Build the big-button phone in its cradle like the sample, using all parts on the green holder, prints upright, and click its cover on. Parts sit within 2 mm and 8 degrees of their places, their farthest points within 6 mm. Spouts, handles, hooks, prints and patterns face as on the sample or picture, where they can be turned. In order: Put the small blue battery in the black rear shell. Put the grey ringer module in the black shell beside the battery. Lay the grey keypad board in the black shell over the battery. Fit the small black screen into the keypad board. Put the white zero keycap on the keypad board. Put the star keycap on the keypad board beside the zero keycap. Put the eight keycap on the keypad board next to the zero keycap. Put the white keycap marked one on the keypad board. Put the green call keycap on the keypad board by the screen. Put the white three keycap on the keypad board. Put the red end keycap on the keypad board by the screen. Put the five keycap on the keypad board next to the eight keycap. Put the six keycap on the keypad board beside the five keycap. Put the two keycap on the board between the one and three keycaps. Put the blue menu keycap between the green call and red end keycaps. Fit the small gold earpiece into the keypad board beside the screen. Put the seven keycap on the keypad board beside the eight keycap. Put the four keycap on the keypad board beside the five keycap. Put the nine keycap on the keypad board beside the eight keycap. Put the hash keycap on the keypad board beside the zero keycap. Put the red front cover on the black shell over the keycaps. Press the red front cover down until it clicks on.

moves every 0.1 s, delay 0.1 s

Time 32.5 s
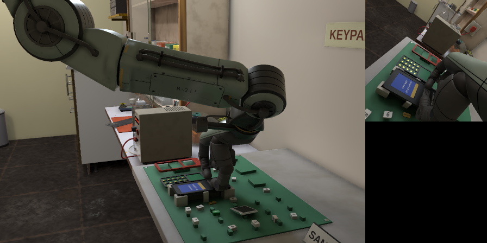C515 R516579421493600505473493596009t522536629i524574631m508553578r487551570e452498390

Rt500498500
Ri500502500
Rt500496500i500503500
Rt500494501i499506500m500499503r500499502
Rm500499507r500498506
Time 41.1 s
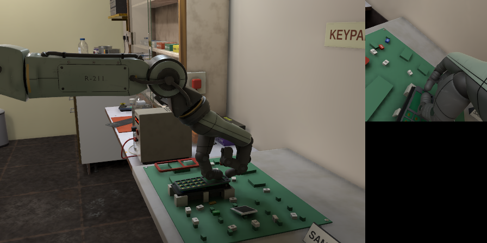C515 R522576420503600498596497529000t522543629i524568631m508554575r487551567e410507390

R498502499500503500500
R496501499500505500500
R497502500500504502500
R498503501499502503500
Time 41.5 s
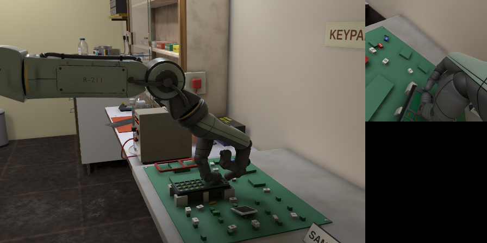C515 R522577420503600498597497525000t522543629i524568631m508554575r487551567e409507390

R499503502499500503500
R499502503500497502500
hold
R500501501t501505497i501495497
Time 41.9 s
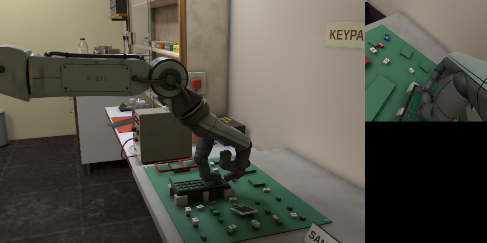C515 R521578421500600497597501525000t522543629i524569631m508554575r487551567e411507391

Rt500502499i500498499
Rt500499500i500501500
hold
Rt500498500i500501500
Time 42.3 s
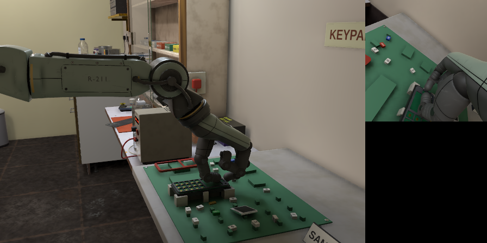C515 R521578421500600497596501526000t522543629i524569631m508554575r487551567e411507391

Ri500502500
Rt500496500i499504500
Rt500498500i499505501
Ri499504501m500500501r500500501
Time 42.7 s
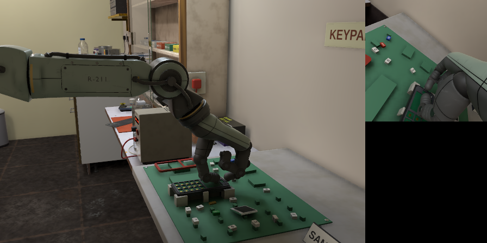C515 R521578421500600497596501526003t522540629i524571631m508554575r487551567e411507391

Ri500501500m500499506r500498506
Rm500499507r500497508
R500498500m500500507r500497508
R500496500m500500507r500499506
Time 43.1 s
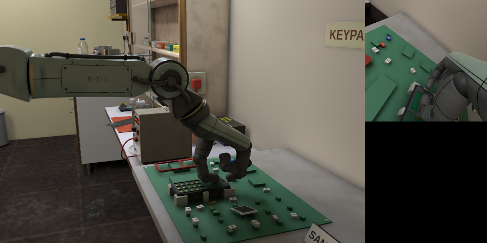C515 R521578421500600497596501526006t522539629i524574631m508553581r487549573e411507391

R500495500m500499506r500500504
R500495500m500499504
R500497500m500500502
Rr500500501
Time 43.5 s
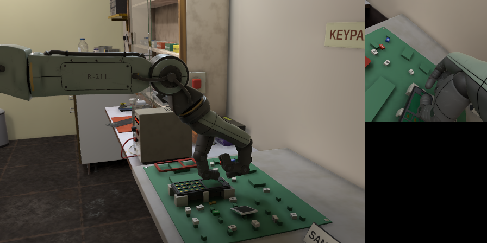C515 R521576421500600497596501526005t522539629i524574631m508552588r487548579e411507391

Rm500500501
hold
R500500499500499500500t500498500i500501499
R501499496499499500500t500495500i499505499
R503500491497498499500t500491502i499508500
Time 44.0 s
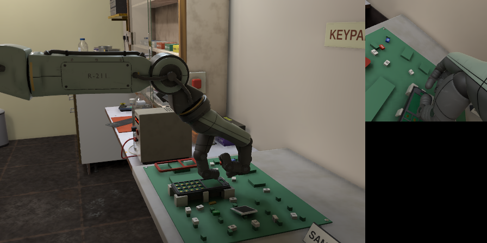C515 R521576421500600497596501527005t522539629i524574631m508552589r487548580e411507391

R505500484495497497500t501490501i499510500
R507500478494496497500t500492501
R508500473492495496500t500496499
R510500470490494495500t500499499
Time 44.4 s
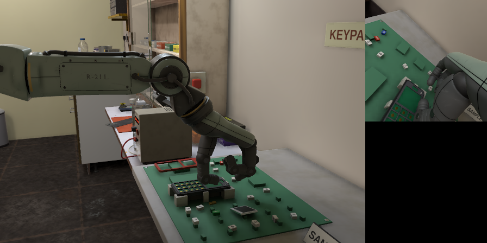C515 R524576414503600491595500531021t522528630i523585630m508552589r487548580e411507391

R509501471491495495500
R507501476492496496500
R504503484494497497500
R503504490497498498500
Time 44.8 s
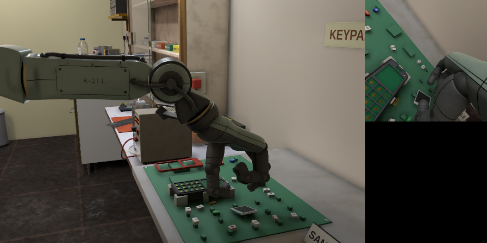C515 R528576402511597479592498538023t522527629i523586630m508552589r487548580e411507391

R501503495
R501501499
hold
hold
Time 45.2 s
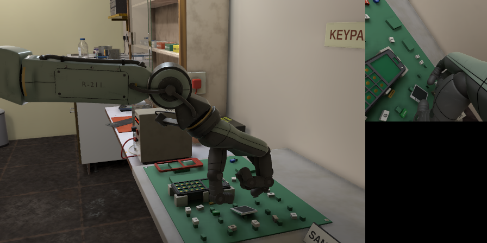C515 R529578399513596477592497540023t522527629i523586630m508552589r487548580e411507391

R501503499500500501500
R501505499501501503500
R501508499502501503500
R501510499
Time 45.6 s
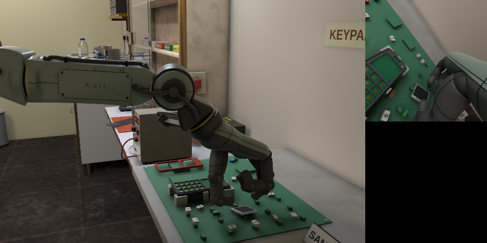C515 R529579399510597477592499539023t522527629i523586630m508552589r487548580e412507391

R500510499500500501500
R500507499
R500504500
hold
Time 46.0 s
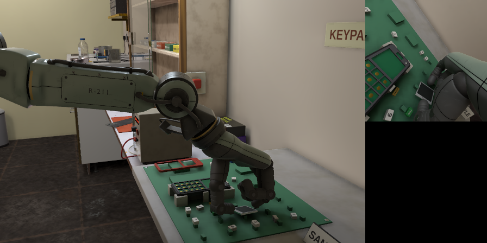C515 R529583398509597478592501539023t522527629i523586630m508552589r487548580e414507391

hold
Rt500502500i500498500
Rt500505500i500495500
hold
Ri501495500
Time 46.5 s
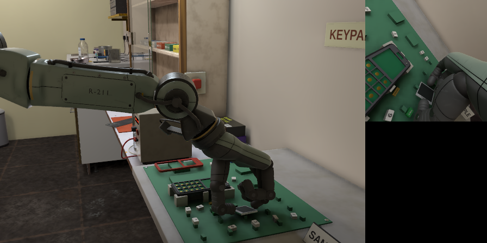C515 R529583398509597478592500539018t522530629i523582630m508552589r487548580e414507391

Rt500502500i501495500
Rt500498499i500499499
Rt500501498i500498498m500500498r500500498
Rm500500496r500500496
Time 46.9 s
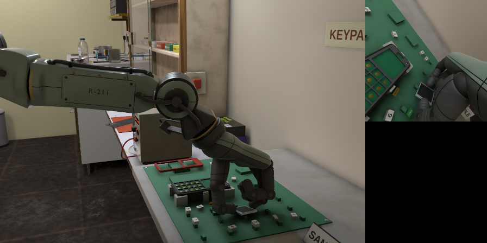C515 R529583398509597478592500539017t522530629i523580630m508552589r487548580e414506391

Rt500504499i500497499
R500498500m500500496r500500496
R500497500t500502499m500500496r500500497
R500496500m500500496r500500497
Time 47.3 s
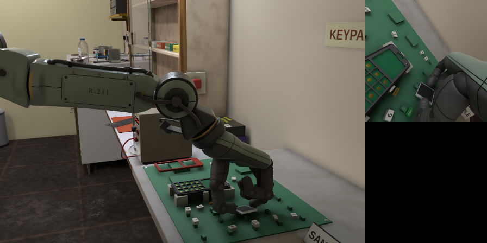C515 R529583398509597478592500539016t522531629i523580630m508552584r487548575e414507391

R500494501m500500496r500501497
R500494501
R500496500m500501497r500501498
hold
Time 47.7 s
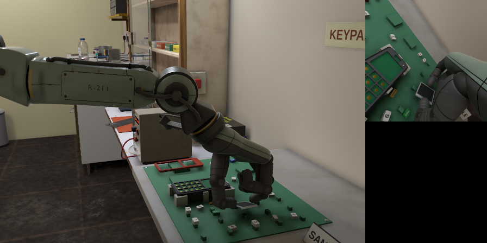C515 R529580398509597478592500539016t523531628i523581630m508553580r487549571e414507391

Rr500501498
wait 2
R498494502501500500500
R496489505502501500500
R492488512505502501500
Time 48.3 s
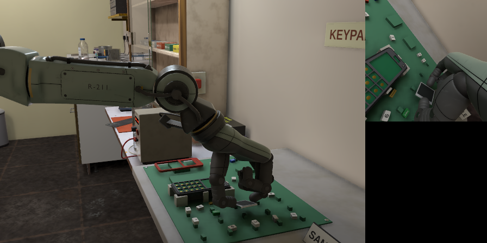C515 R529579399509597478592500539017t523531628i523581630m508553578r487550569e413507391

R487489520508502503500
R483493527511503503500
R479498531513504503500
R479500530512504503500
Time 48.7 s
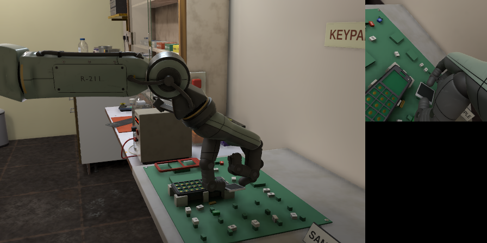C515 R523575407506599489593499536017t523531628i523581630m508553578r487550569e409507390

R484501525510503503500
R490505515507502502500
R495508507504501501500
R498507502
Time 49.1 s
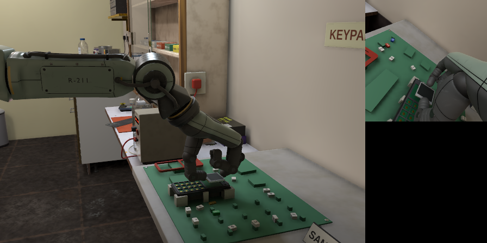C515 R516576418502600503595497531017t523531628i523581630m508553578r487550569e404506390

R500503500501500500500
hold
R500499500
hold
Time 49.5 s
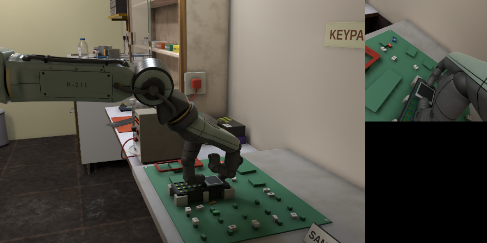C515 R516577419501600505595497531017t523531628i523581630m508553578r487550569e404506390

R500501500
hold
R500501500
R500502500
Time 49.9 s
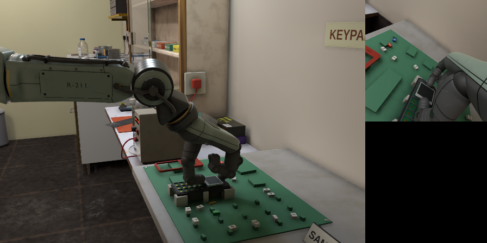C515 R516578419502600505595497531017t523531628i523581630m508553578r487550569e404506390

hold
Rt500501499
Rt500501500i500499500
Rt500499500i500501500
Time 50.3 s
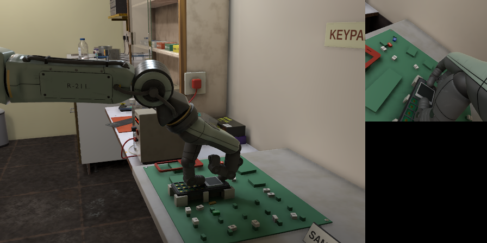C515 R516578419502600505595497531017t523531629i523581630m508553578r487550569e404506390

hold
Rt500498500i500502500
Rt500496500i500505500m500499505r500499505
Rm500500507r500499507
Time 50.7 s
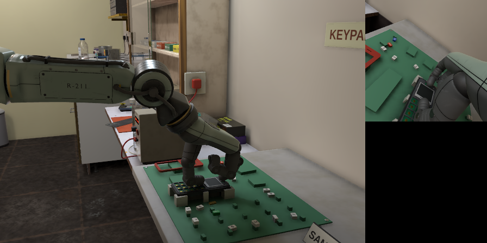C515 R516578419502600505595497531019t523530629i523582630m508553578r487550569e404506390

Rm500500507r500499507
Rm500500506r500499505
R500498500
R500497500
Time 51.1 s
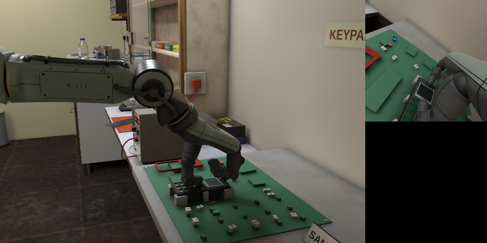C515 R516578419501600505595497531024t523527628i523586630m508553587r487549578e404506390

R500495500m500500501r500500501
R500494500m500500501
R500496500r500500501
Rm500500501
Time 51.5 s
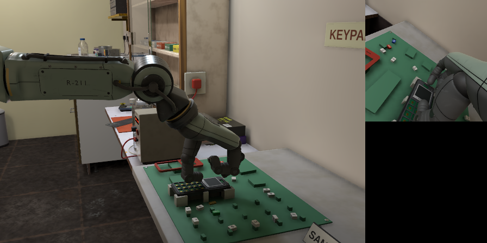C515 R516576419502600505595497531024t523527628i523586630m508553589r487548579e403506390

hold
hold
R501500505t500503500i500497500
R502500512500501500500t500507500i500493500
R504500521499502499500t500510500i501490500
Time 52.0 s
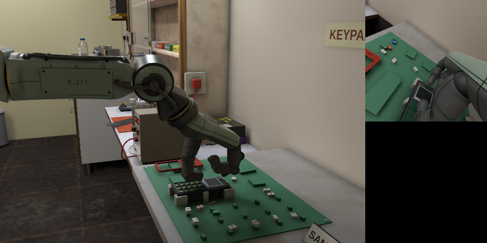C515 R516576421502600505595497531021t523528629i523584630m508553590r487548580e404506389

R506500530499502499500t500501500i500499500
R508499537498502500500t500500499i500499499m500500497r500500498
R508499541498503500500t500496500i500497500m499500500r500500501
R507501539499503499500t500502500m500500501r500500501
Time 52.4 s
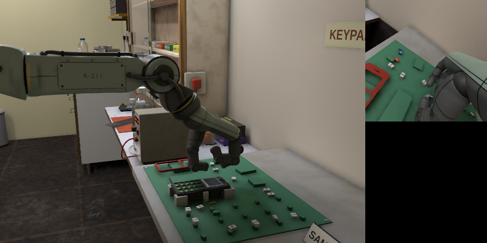C515 R518576434502600502596497527014t522533628i523579630m508553588r487548579e409507390

R506503533499503499500t500504501r500500501
R504504522i500498500
R502506511t500504500
R500505504500500500500t500499499
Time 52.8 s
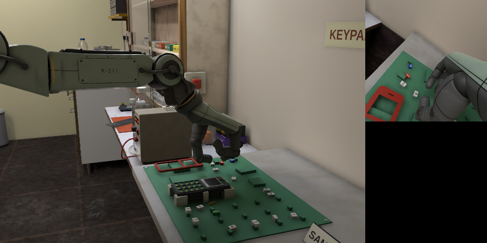C515 R521578447503600501597497524009t523536629i524575630m508552590r487548580e416506394

Rt500501499i501496499m500500497r500500497
Rt500501500i500499500m499500500r499500500
Rt500501500i500499500m499500500r500500501
Rt500501500i500502500m500500502
R500503502
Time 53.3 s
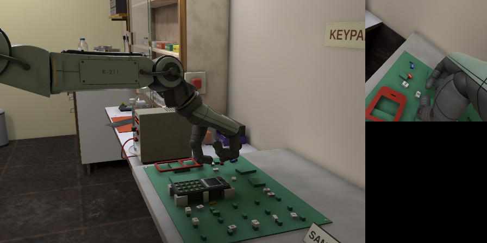C515 R521578447503600500597497524006t523537628i524573630m507552589r486548579e417506394

R500506504i500501500
R500508504500499500500
R499510502
R499509501
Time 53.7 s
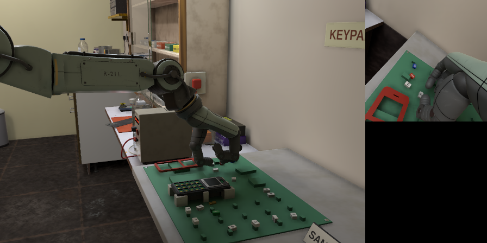C515 R521581449503600501597497524007t523538628i524574630m508552590r487548580e418506395

R500508500
hold
hold
hold
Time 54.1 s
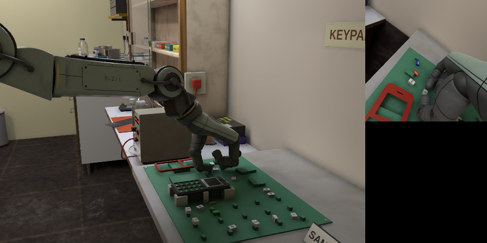C515 R521584449503600501597497525007t523538628i524575630m508552590r487548580e418506395

Rt500503500i500497500
Rt500504500i500496500
Ri500495500
Rt499503500i500495500
Rt500503500i501495500
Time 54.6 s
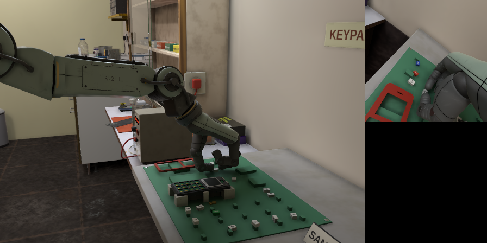C515 R521584449503600501597497525001t523541628i524571630m508552590r487548580e418506395

Rt500498500i500500501
Rt500501499i500498499m500500499r500500499
Rt500502498i500497498m500499496r500500496
R500500500t501504499i501496498
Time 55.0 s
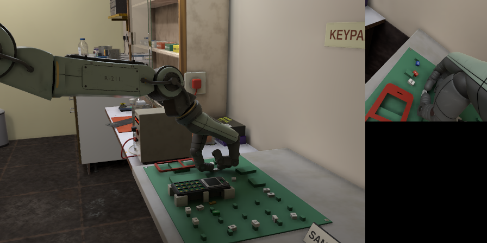C515 R521584449503600501597497525000t522541628i524569631m508552590r487548580e418506395

R500498500m500500496r500500496
R500496500m500500496r500500497
R500495500t500504498m500500496r500500497
R500494500m500500496r500500497
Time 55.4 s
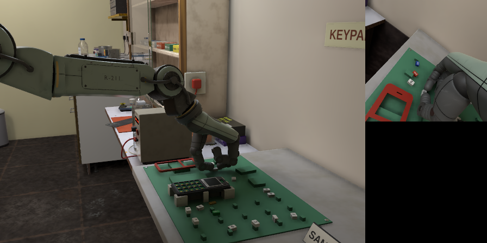C515 R521583449503600501597497525000t523542629i525568631m508552584r487548575e418506395

R500495500m500500496r500501497
R500497500m500501497
Rt500503499i500497499m500501499r500502499
Rm500501501r500501501
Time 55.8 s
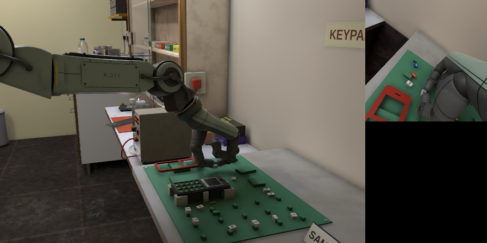C515 R520581449503600501597497525000t522542629i525568631m508552579r487549571e418506395

Rm500500502
Rm500500502
R500497500500499500500
R499491498500497500500
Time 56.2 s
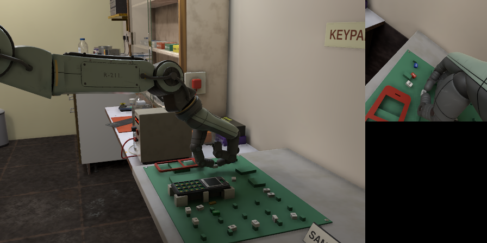C515 R521581449503600501597497525000t522542629i524568631m508553581r487550572e418506395

R496488494500493501500
R493488489501487501500
R492491486501483500500
R491494485501482500500
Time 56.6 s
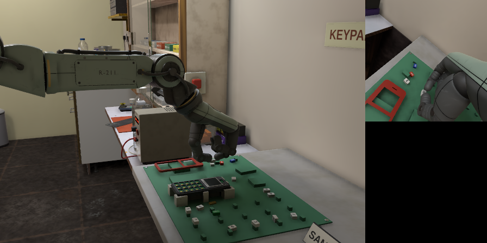C515 R518576445502600502592497539000t522542629i524568631m508553581r487550572e415506393

R491497486501482500500
R491500486501481501500t500503498
R492501485501481501500
R492500485500481501500t501504498i501496498m500500499r500500499
